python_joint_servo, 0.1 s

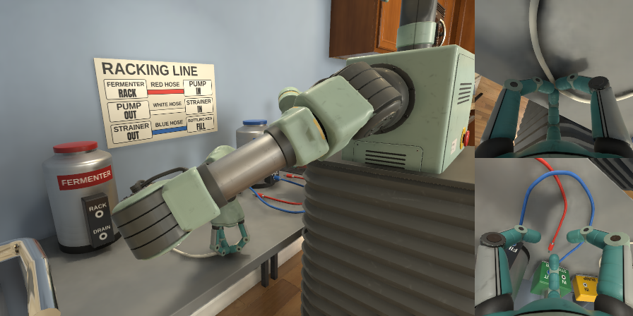R joints 80 35 -79 119 -137 123 130, 420 -131 142, 0 0 -100, 0 100 0, 44, tips 0 -30 133, 26 15 133, -26 15 133. L joints 43 58 -64 132 101 -115 -95, 334 267 8, 0 0 -100, 94 -35 0, 4, tips 0 12 133, 4 -6 131, -9 -6 133. Torso joints 305. Base. Camera -141 667 410, 71 -67 -24, -69 -72 -4
right.servo_j([1.395, 0.606, -1.373, 2.075, -2.391, 2.139, 2.274])
right.gripper.move(0.044)
right.move_thumb(0.000, -0.030, 0.133)
right.move_index(0.026, 0.015, 0.133)
right.move_middle(-0.026, 0.015, 0.133)
left.servo_j([0.754, 1.011, -1.113, 2.299, 1.760, -2.015, -1.660])
left.gripper.move(0.004)
left.move_thumb(0.000, 0.012, 0.133)
left.move_index(0.004, -0.006, 0.131)
left.move_middle(-0.009, -0.006, 0.133)
torso.move(0.305)
base.move(0.000, 0.000, 0.000)

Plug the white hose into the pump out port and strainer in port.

right.gripper.move(0.045)
right.move_thumb(0.000, -0.031, 0.134)
left.servo_j([0.753, 1.013, -1.112, 2.301, 1.761, -2.014, -1.674])
left.gripper.move(0.000)
left.move_thumb(0.000, -0.003, 0.122)
left.move_index(-0.008, 0.005, 0.117)
left.move_middle(0.009, 0.005, 0.118)
